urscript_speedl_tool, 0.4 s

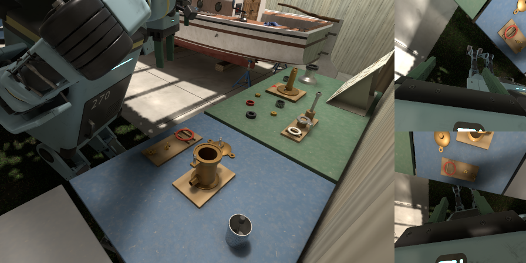R -84 204 622, 0 100 0, -30 0 -95, 60. L -57 170 981, 0 100 0, -30 0 -95, 110. Base. Camera 536, 3 60 80, 100 -5 0

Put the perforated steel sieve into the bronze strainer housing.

speedl(in_tool([0.168, 0.147, 0.084, -0.01, 0.00, 0.00]), a=5) # right
rq_move(163) # right
speedl(in_tool([0.000, 0.000, 0.000, 0.00, 0.00, 0.00]), a=5) # left
rq_move(0) # left
set_base([0.000, 0.000, 0.000])
